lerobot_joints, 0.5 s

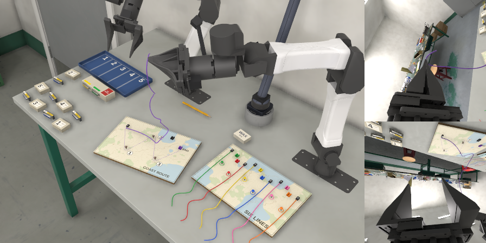R joints -53 -22 107 78 37 -84, 278 -408 228, 74 34 -58, -54 81 -22, 75. L joints 36 2 86 9 81 107, 430 -53 425, 70 -70 -12, -29 -14 -95, 0. Camera 958 584 951, -52 -53 -66, -71 71 -1
{"right_j1.pos": -53.0, "right_j2.pos": -22.2, "right_j3.pos": 106.9, "right_j4.pos": 78.1, "right_j5.pos": 37.3, "right_j6.pos": -84.5, "right_grip.pos": 100, "left_j1.pos": 36.1, "left_j2.pos": 1.9, "left_j3.pos": 85.7, "left_j4.pos": 9.2, "left_j5.pos": 81.4, "left_j6.pos": 106.9, "left_grip.pos": 0}

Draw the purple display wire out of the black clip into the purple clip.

{"right_j1.pos": -53.0, "right_j2.pos": -22.2, "right_j3.pos": 106.9, "right_j4.pos": 78.1, "right_j5.pos": 37.3, "right_j6.pos": -84.5, "right_grip.pos": 100, "left_j1.pos": 37.5, "left_j2.pos": -12.4, "left_j3.pos": 97.1, "left_j4.pos": 12.5, "left_j5.pos": 79.8, "left_j6.pos": 107.7, "left_grip.pos": 0}
